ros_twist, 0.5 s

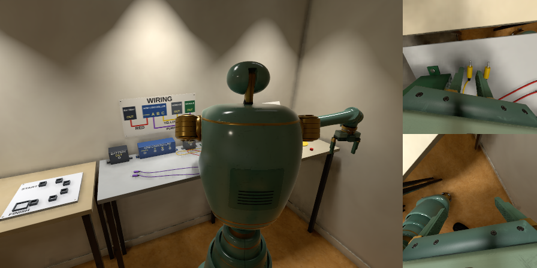R 314 -597 122, 0 0 -100, 0 -100 0, 110. L 613 83 17, -1 -1 -100, -100 -9 1, 28. Base. Camera -709 174 646, 93 1 -38, 1 -100 0

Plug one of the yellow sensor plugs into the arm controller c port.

right_twist: {linear: {x: 0.000, y: 0.000, z: 0.000}, angular: {x: 0.00, y: 0.00, z: 0.00}}
right_gripper: {position: 0.110}
left_twist: {linear: {x: -0.001, y: 0.000, z: -0.007}, angular: {x: 0.01, y: -0.01, z: -0.02}}
left_gripper: {position: 0.000}
cmd_vel: {linear: {x: 0.000, y: 0.000}, angular: {z: 0.000}}
